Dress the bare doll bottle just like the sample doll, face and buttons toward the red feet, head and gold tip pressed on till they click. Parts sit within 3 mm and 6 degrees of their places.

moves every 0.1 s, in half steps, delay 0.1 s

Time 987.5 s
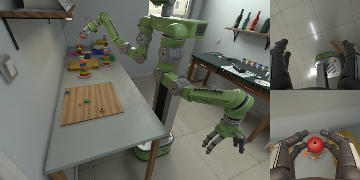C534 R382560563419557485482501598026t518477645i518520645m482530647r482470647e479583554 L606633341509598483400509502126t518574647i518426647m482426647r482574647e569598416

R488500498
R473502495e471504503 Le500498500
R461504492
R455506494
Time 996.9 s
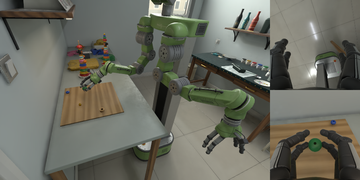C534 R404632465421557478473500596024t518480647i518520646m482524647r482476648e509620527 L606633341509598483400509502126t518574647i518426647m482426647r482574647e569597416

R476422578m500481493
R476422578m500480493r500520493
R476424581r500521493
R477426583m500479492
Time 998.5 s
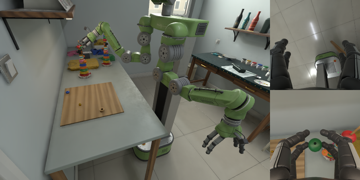C534 R386574537421557478473500596024t518480647i518520646m482524647r482476647e485599542 L606633341508598483400509502126t518574647i518426647m482426647r482574647e569597416

R484448596
R486452593m500471488r500530487
R487458582500500500500r500531487
R491470561m500470488
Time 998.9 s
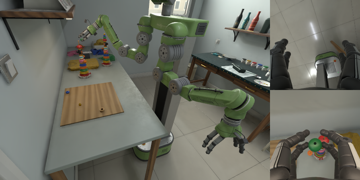C534 R382565555421557478473500596024t518480647i518520646m482524647r482476647e478589553 L606633341509598483400509502126t518574647i518426647m482426647r482574647e569596416

R496480537m500469487r500532487
R499490515r500532486
Rm500468487r500533486
Rm500468486
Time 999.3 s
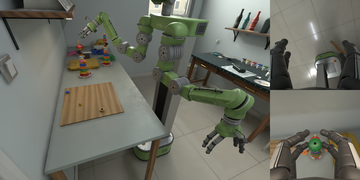C534 R381561564421558478473500596024t518480647i518520646m482524647r482476647e475583558 L606633341509598483400509502126t518574647i518426647m482426647r482574647e569597416

Rm500467486r500534485
hold
Rm500466485r500535485
R491500500r500535484
R480502496m500465484r500536484
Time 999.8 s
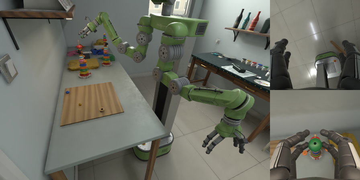C534 R381561564421557478473500596024t518480647i518520646m482523647r482477647e475583558 L606633341509598483400509502126t518574647i518426647m482426647r482574647e569597416

R468504492
R461506488m500464484r500537483
R465508490m500464483
R473508495m500463483
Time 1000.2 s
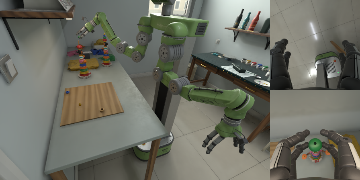C534 R374562562421558478473500596024t518480647i518520646m482524647r482477647e472582557 L606633341509598483400509502126t518574647i518426647m482426647r482574647e569597416

R486508497r500538482
R496510500m500462482
R502510501
R504512502
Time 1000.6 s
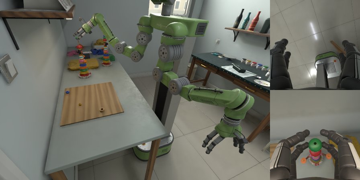C534 R370564561421558478473500596024t518480647i518520646m482523647r482477647e470583556 L606633341509598483400509502126t518574647i518426647m482426647r482574647e569597416

R502514501
R502516501m500462481
R502520501r500538481
R504524502e503524499 Le500498500
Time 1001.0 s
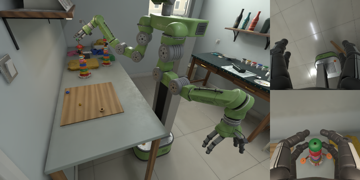C534 R370567561421557478473500596024t518480647i518520646m482523647r482477647e471585556 L606633341509598483400509502126t518574647i518426647m482426647r482574647e569597416

R502528501
R502534501t500498500i500502500m500463482r500537482
R502530501t500492500i500507500m500468484r500531484
R504522502t500487500i500512500m500475487r500525487
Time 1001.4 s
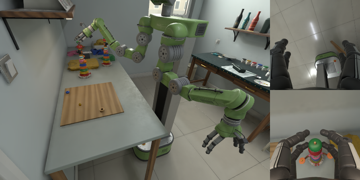C534 R370572561421557478473500596024t518480647i518520646m482523647r482477647e472590555 L606633341509598483400509501126t518574647i518426647m482426647r482574647e569596416

R504512502i500511500m500476487r500523487
Rm500478489r500522489
Rm500480490r500520491
Rm500481492r500518492
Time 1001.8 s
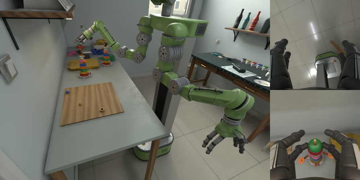C534 R370577561421557478473500596048t518468647i518532647m482524645r482476644e473592555 L606633341509598483400509502126t518574647i518426647m482426647r482574647e569596416

Rm500483493r500517493
Rm500484494r500515494
Rm500486495r500514496
Rm500488496r500512497
Rm500489496r500511497
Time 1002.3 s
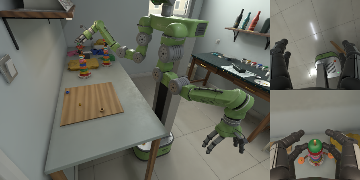C534 R370577561421557478473500596050t518467647i518533647m482524644r482476644e473592555 L606633341509598483400509502126t518574647i518426647m482426647r482574647e569596416

Rm500491497r500510498
Rm500493498r500508498
Rm500494499r500507499
Rm500496499r500505499
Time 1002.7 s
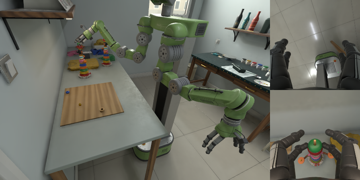C534 R370577561421557478473500596050t518467647i518533647m482524644r482475645e473592555 L606633341509598483400509502126t518574647i518426647m482426647r482574647e569596416

Rm500497500r500504500
Rm500499500r500502500
Rm500500501r500501501
Rm500501501r500499501
R502498501m500502501r500498501
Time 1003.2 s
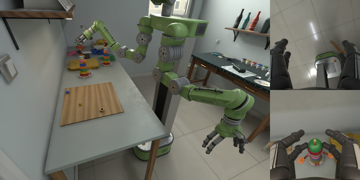C534 R370577561421557478473500596050t518467647i518533646m482526645r482475645e473592555 L606633341509598483400509502126t518574647i518426647m482426647r482574647e569596416

Rm500503501r500497501
Rm500505501r500495501
Rm500505500r500494500
Rm500504500
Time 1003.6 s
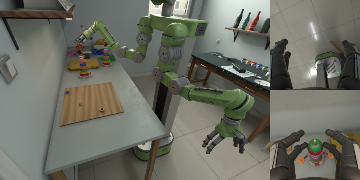C534 R370577561421557478473500596050t518467647i518533646m482528646r482472647e473592555 L606633341509598483400509502126t518574647i518426647m482426647r482574647e569596416

R507494504
R518486505
R533476507m500501500
R549468502
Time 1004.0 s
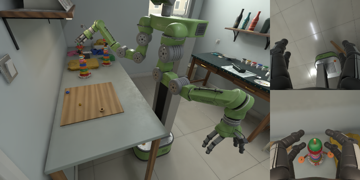C534 R371575561421557478473500596050t518467647i518533646m482532646r482467646e473592555 L606633341509598483400509502126t518574647i518426647m482426647r482574647e569596416

R560472487499502502500t500505500i500496500m500496500r500504500
R563490459i500495500m500495500r500505500
R555516437499502502500t500505500
R535542423500502500500
